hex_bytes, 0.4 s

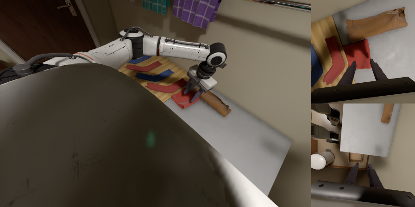R 475 265 -43, 11 99 9, 77 -14 63, 34. L 195 460 376, -7 99 9, 53 11 -84, 53. Base. Head 50 55. Camera 1297, 0 82 57, 100 0 0

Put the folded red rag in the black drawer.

800800800800800800BB98918748238237FC81C956800800800800800
